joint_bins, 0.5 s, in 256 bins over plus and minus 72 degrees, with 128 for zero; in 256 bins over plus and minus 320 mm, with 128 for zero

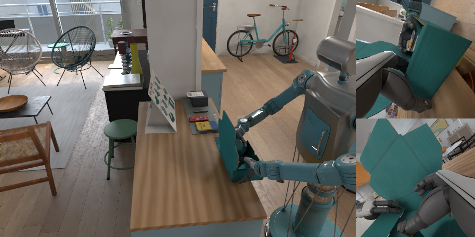R joints 24 36 -40 97 135 -18 -16, 495 -58 935, -1 99 -10, 99 2 13, 76, tips 15 1 124, 22 92 125, 4 92 125. L joints 98 47 -121 103 -20 3 67, 530 115 898, 51 -21 -84, -3 96 -26, 60, tips 15 -9 125, 21 -84 125, 4 -85 125. Torso joints 298. Base. Camera 876 1013 1737, -7 -86 -50, -100 9 -2

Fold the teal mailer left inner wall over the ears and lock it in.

128 128 128 128 128 128 128 210 128 129 128 128 128 128 128 128 128 155 97 90 129 158 113 119 160 128 128 128 128 127 128 128 128 128 128 128 128 128
